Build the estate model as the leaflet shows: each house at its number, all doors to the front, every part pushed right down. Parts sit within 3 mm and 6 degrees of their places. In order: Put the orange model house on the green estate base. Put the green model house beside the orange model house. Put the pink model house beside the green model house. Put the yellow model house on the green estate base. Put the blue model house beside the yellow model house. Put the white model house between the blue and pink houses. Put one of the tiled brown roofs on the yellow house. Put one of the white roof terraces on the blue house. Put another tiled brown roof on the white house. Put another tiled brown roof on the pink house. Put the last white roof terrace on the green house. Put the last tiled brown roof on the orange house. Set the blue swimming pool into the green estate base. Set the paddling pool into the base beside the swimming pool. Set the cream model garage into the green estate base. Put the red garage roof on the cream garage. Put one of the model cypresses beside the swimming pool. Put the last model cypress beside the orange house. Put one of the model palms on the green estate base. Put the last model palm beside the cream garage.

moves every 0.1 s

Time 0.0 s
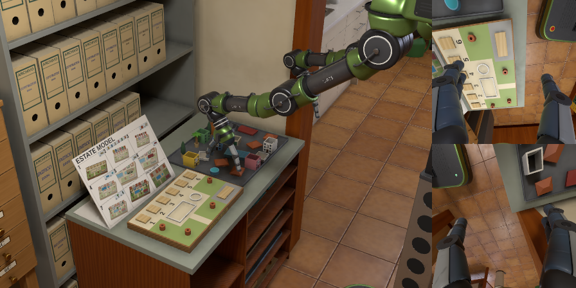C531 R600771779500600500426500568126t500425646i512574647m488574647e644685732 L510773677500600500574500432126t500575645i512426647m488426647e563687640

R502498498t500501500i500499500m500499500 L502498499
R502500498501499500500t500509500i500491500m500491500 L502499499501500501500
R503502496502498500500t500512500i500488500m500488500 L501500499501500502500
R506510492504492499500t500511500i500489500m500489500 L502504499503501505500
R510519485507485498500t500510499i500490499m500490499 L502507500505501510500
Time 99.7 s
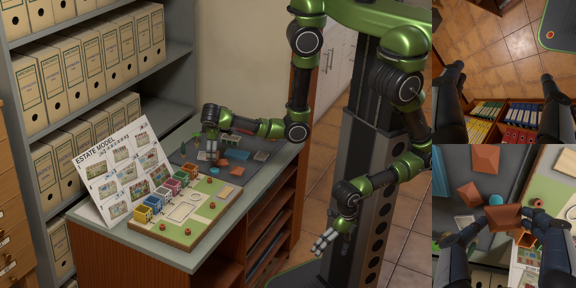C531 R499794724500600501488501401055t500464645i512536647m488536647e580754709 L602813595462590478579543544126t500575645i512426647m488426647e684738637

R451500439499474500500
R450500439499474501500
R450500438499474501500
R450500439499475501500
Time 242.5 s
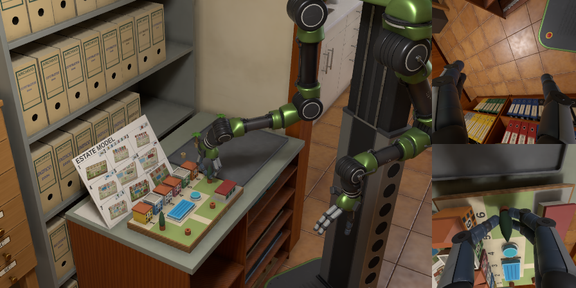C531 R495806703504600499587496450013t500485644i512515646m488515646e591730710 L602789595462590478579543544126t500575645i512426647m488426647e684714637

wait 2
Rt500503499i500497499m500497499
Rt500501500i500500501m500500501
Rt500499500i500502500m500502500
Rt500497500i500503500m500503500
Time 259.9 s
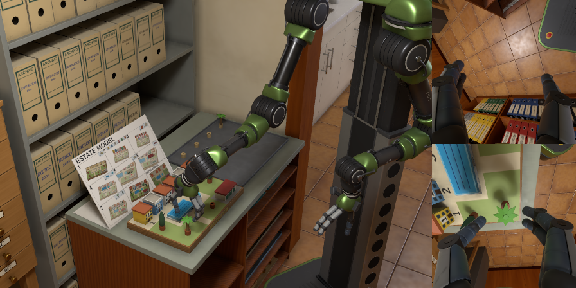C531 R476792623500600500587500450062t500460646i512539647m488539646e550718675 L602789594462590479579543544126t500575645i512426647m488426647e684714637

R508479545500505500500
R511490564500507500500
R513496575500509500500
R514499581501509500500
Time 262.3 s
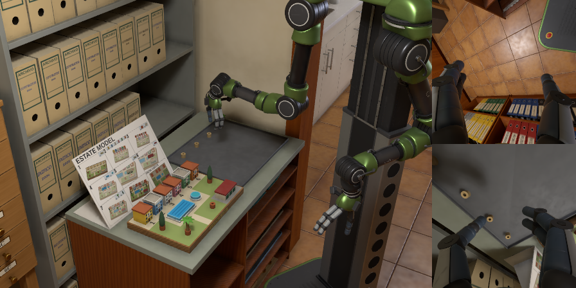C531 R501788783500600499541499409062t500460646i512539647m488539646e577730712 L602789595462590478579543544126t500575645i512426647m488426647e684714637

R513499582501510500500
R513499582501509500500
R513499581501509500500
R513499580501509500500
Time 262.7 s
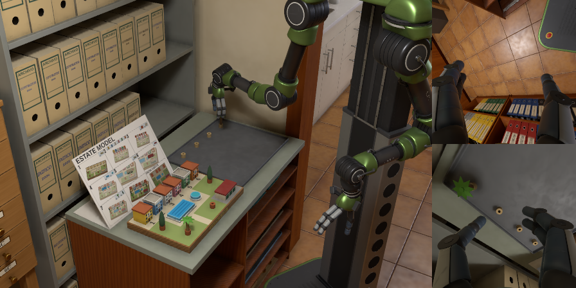C531 R505789810500600499531499405062t500460646i512539647m488539646e567728726 L602789595462590478579543544126t500575645i512426647m488426647e684714637

R512500577501509500500
R510507565501507500500
R508518546501505500500
R505525526501503500500
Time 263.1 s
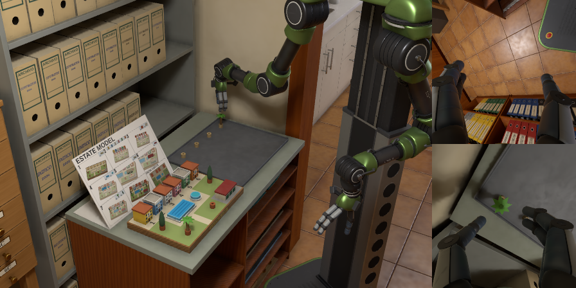C531 R508793831500600499523499403062t500460646i512539647m488539646e559721742 L602789595462590478579543544126t500575645i512426647m488426647e684714637

R502524511
R500518503
R500511500
R500505499
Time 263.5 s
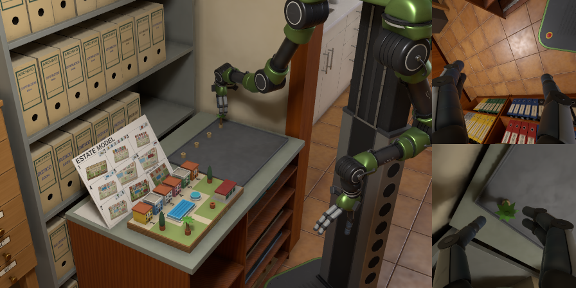C531 R508799833500600500522500403062t500460646i512539647m488539646e557719746 L602789595462590478579543544126t500575645i512426647m488426647e684714637

R500502499
R500501499
hold
hold
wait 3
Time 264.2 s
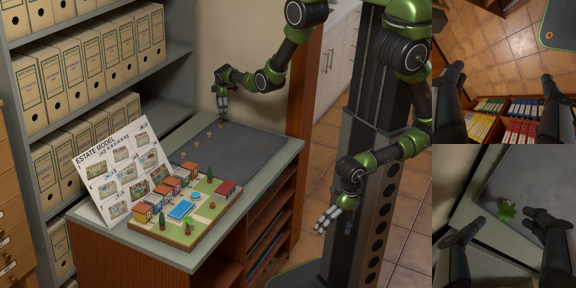C531 R508800833500600500523500403062t500460646i512539647m488539646e557719746 L602789595462590478579543544126t500575645i512426647m488426647e684714637

R501499498
hold
R500499498
hold
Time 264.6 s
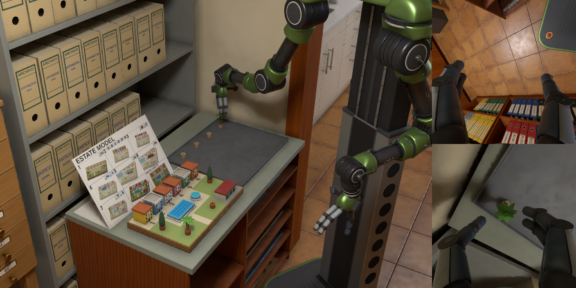C531 R508800833500600500523500403062t500460646i512539647m488539646e557719746 L602789595462590478579543544126t500575645i512426647m488426647e684714637

hold
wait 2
R501500500
R501506500
R501515500
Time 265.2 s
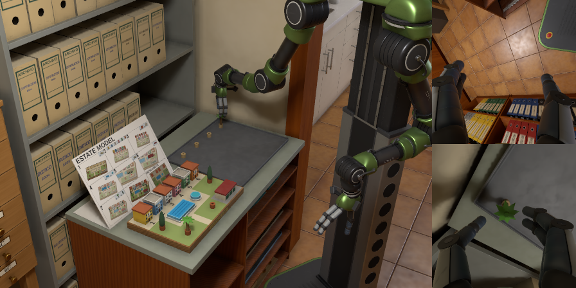C531 R508800833500600500523500403062t500460646i512539647m488539646e557719746 L602789595462590478579543544126t500575645i512426647m488426647e684714637

R501529500
R500539500t500504500i500496500m500496500
R500537499t500508500i500493500m500493500
R500526499t500504499i500497500m500497500
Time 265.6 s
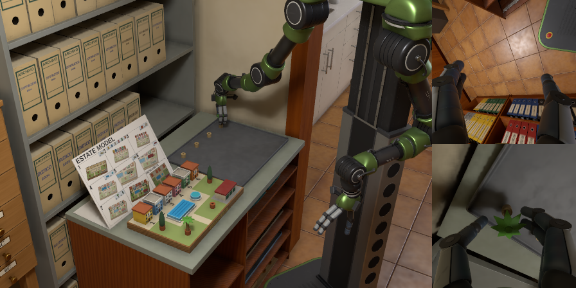C531 R508813833500600500522500403053t500465646i512535647m488535647e553715752 L602789595462590478579543544126t500575645i512426647m488426647e684714637

R501513498t500503500i500497500m500498500
Rt500505500i500495500m500495500
hold
Rt500505500i500495500m500495500
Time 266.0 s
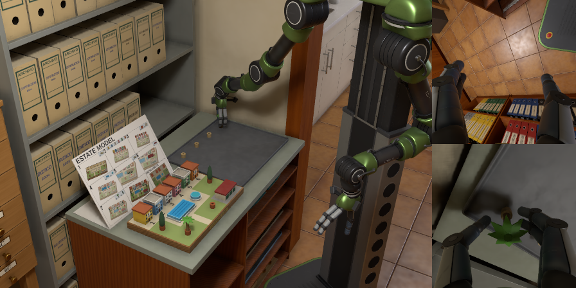C531 R508815833500600500522500403044t500469646i512531647m488531647e552713754 L602789595462590478579543544126t500575645i512426647m488426647e684714637

R500499499500499500500t500506500i500495500m500495500
Rt500506500i500495500m500495500
R500499500t500506500i500495500m500495500
Rt500506500i500495500m500495500
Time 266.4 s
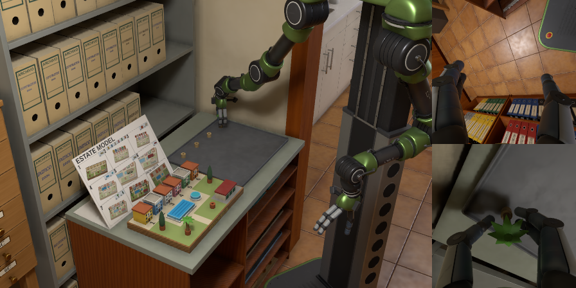C531 R508815833500600500523500403032t500476646i512525647m488525647e552713754 L602789595462590478579543544126t500575645i512426647m488426647e684714637

Rt500506500i500495500m500495500
Rt500506500i500495500m500495500
Rt500506500i500495500m500495500
Rt500506500i500495500m500495500
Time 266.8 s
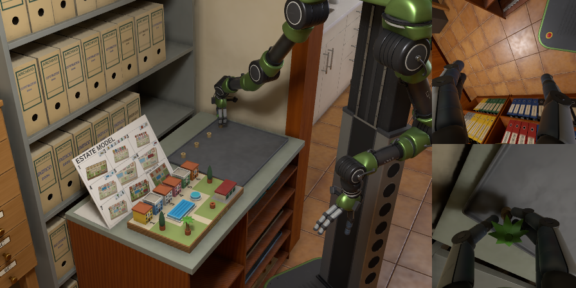C531 R508815833500600500523500403019t500483646i512519647m488520647e552713754 L602789595462590478579543544126t500575645i512426647m488426647e684714637

Rt500506500i500495500m500495500
Rt500506500i500495500m500495500
Rt500506500i500495500m500495500
Rt500506500i500494500m500495500
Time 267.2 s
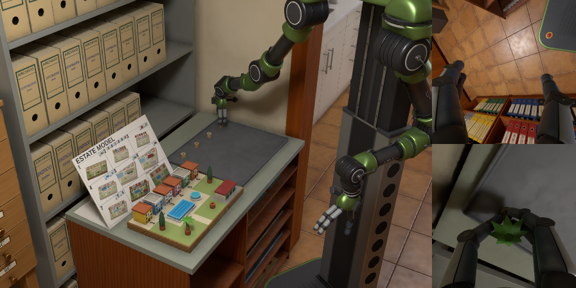C531 R508815833500600500523500403007t500490646i512515647m488514647e552713754 L602789595462590478579543544126t500575645i512426647m488426647e684714637

Rt500505500i500499500m500495500
Rm500495500
Rt500501500i500500499m500495500
Rt500500499m500494500
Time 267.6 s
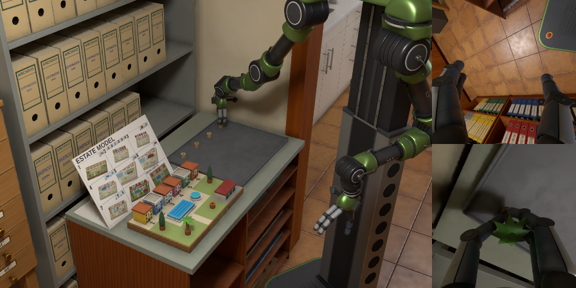C531 R508815833500600500523500403003t500493646i512515647m488509647e552713755 L602789595462590478579543544126t500575645i512426647m488426647e684714637

Rm500494499
Rt500505498i500495499m500498499
Rt500507498m500501499
Rt500506498i500495498
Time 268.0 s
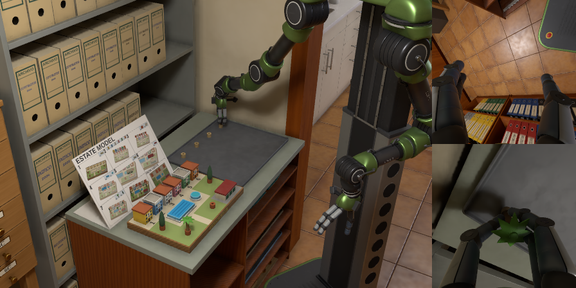C531 R508815833500600500523500403000t500494645i512515647m488507646e552713754 L602789595462590478579543544126t500575645i512426647m488426647e684714637

Rt500504499
Ri500495498
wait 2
R501494499
R501487498
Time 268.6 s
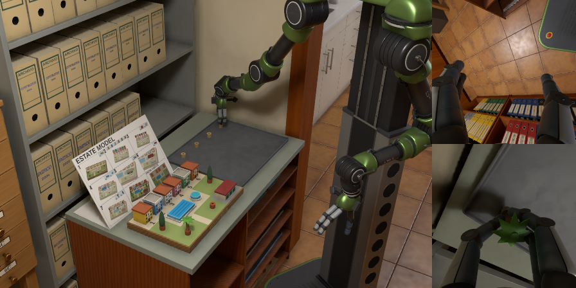C531 R508815833500600500523500403000t500495646i512515647m488507646e552713754 L602789595462590478579543544126t500575645i512426647m488426647e684714637

R500473493
R500459485500498500500
R498448468500496500500
R498444452500493500500m500499500
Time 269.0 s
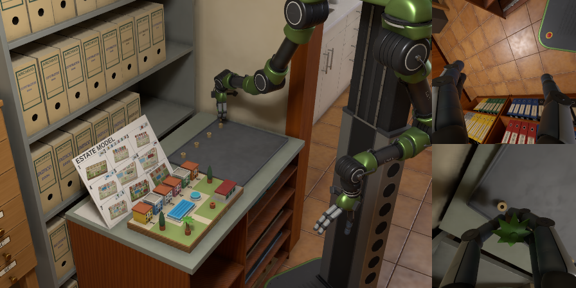C531 R508803829500600500525500403000t500495646i512515647m488508646e558721743 L602789595462590478579543544126t500575645i512426647m488426647e684714637

R497447436500492500500
R496452426500490500500t500503498m500498499
R495464419499489500500
R495479417499489500500
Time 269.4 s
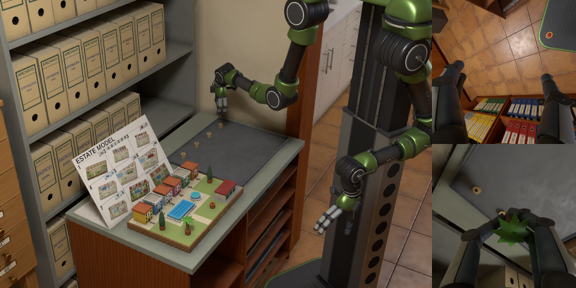C531 R506787806500600501535501406000t500495645i512515647m488507646e569728723 L602789595462590478579543544126t500575645i512426647m488426647e684714637

R495491416499489500500m500499500
R495497417499489500500
R495499417499488500500
R496500417499488500500
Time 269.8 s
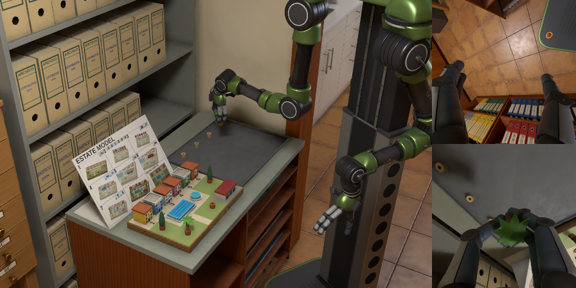C531 R505784778500600501547501412000t500495645i512515647m488507646e581731709 L602789595462590478579543544126t500575645i512426647m488426647e684714637

R496500416499488500500
R495500416499489500500
R495501417499489500500
R495501417499489500500
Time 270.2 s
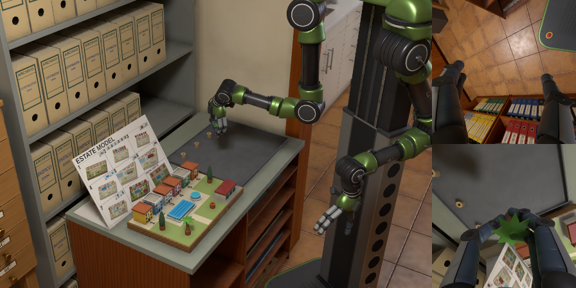C531 R503784749500600501559501419000t500495645i512515647m488507646e594730704 L602789595462590478579543544126t500575645i512426647m488426647e684714637

R495501417499489500500
R494501417499488500500
R495501417499488500500
R494501417499488500500
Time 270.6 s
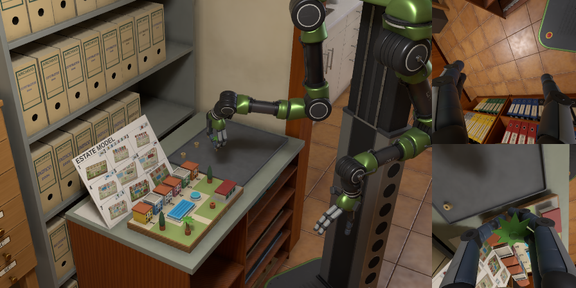C531 R502784722500600501569501428000t500495645i512515647m488507646e600729709 L602789595462590478579543544126t500575645i512426647m488426647e684714637

R494500416499489500500
R494500416498489500500
R495501416498489500500
R494501416499489500500
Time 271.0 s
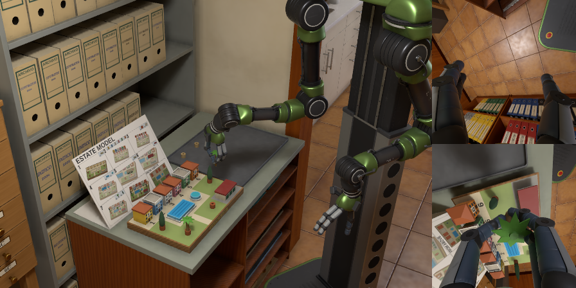C531 R500784693500600501578501437000t500495645i512515647m488507646e594730714 L602789595462590478579543544126t500575645i512426647m488426647e684714637

R495507418499489500500
R495517421499489500500
R496531435499491500500
R497543453499494500500
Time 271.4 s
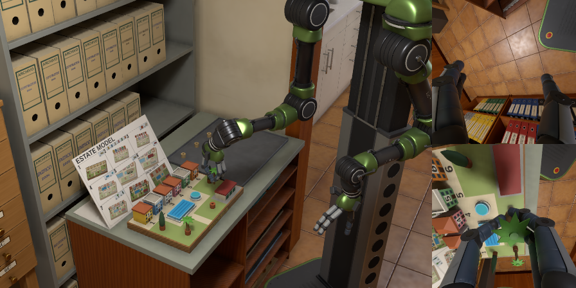C531 R499789667499600501585501447000t500495645i512515647m488507646e583731710 L602789595462590478579543544126t500575645i512426647m488426647e684714637

R498542473499496500500
R499533488
R500520496
R501511500499500500500
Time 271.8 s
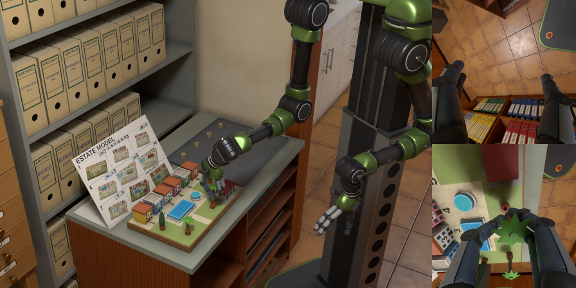C531 R498801660500600501587501450000t500495645i512515647m488507646e579730706 L602789594462590478579543544126t500575645i512426647m488426647e684714637

R501506500
hold
R500502500
hold
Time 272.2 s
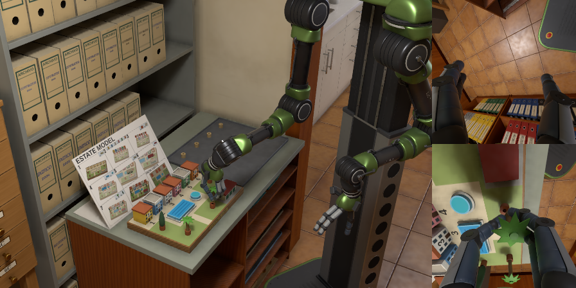C531 R499803660500600500587500450000t500495645i512515647m488507646e579730706 L602789595462590478579543544126t500575645i512426647m488426647e684714637

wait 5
R501500501
hold
hold
R500499501
hold
hold
R500500501500500499500
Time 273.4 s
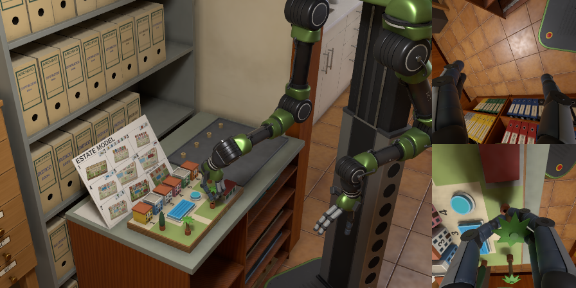C531 R498803661500600500587500450000t500495645i512515647m488507646e579730706 L602789595462590478579543544126t500575645i512426647m488426647e684714637

R498501501501500496500
R495501501501500492500
R494501501501500492500
R496501501
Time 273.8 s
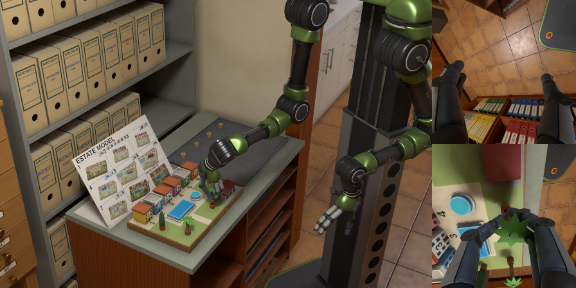C531 R497803661506600501586495450000t500495645i512515647m488507646e575730704 L602789595462590478579543544126t500575645i512426647m488426647e684714637

R499502501
R500504501
R501506501
R501506501
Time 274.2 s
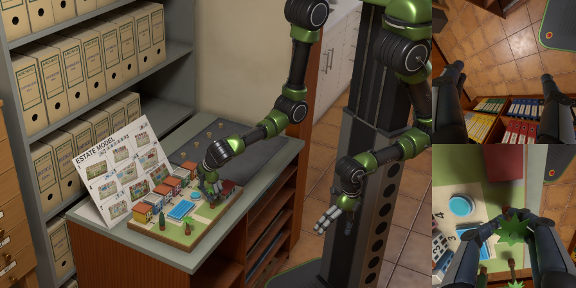C531 R497805661508600501586493450000t500495645i512515647m488507646e574730703 L602789595462590478579543544126t500575645i512426647m488426647e684714637

R501507500
R500507500
R500507500
R500506500
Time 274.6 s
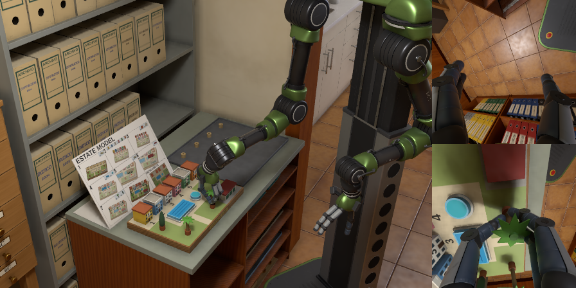C531 R497807661508600501586493450000t500495645i512515647m488507646e574730703 L602789595462590478579543544126t500575645i512426647m488426647e684714637

R501505500
hold
R500501500
hold
hold
